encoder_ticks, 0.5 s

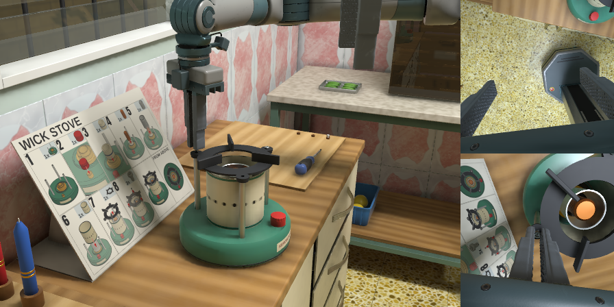R joints 87 12 -87 73 86 -91 -164, 695 -19 1063, 0 0 -100, -70 71 0, 10. L joints 122 55 -88 122 -59 103 -108, 435 274 1318, 0 0 -100, 0 -100 0, 128. Torso joints 824. Base. Camera 563 993 1455, 6 -92 -38, -100 -6 0
3037,2186,1059,2875,3029,1010,178,10,3440,2672,1044,3441,1381,3221,814,128,824,0,0,2048

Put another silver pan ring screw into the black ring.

3028,2186,1056,2875,3022,1016,177,7,3440,2672,1044,3441,1381,3221,814,128,824,0,0,2048
